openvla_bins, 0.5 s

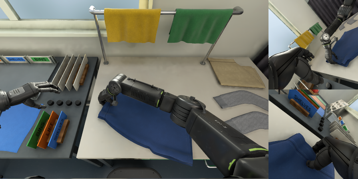R -150 83 686, 8 61 79, -98 -8 17, 24, tips 12 18 104, 17 55 106, 3 54 105, -10 52 103, -23 54 92. L -324 37 473, 29 31 91, -63 77 -6, 64, tips 12 -1 105, 18 -78 105, 3 -78 105, -10 -78 102, -23 -77 91. Base. Head 0 53. Camera 1391, 0 -60 -80

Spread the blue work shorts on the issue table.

132 129 127 126 139 119 0 128 134 128 128 121 128 128 121 128 128 122 128 128 121 128 128 128 128 128 128 128 201 128 128 128 128 128 128 128 128 128 128 128 128 128 128 128 128 128 128 128 128
